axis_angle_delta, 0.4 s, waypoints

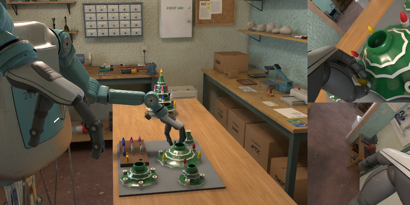R 429 -371 413, 0 0 -100, 100 0 0, 96, tips 15 -12 123, 21 106 124, 4 106 125. L 409 518 44, 0 0 -100, -99 -10 0, 15, tips 15 -32 124, 24 -61 125, 6 -62 125. Base. Camera 707 -797 619, -28 92 -28, 96 28 -2

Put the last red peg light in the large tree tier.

left position: 0.0 0.0 1.1; gripper: 1.9; thumb: 0.0 0.2 0.0; index: -0.1 -0.3 0.0; middle: 0.0 -0.2 0.0
base: 0.0 0.0 0.0
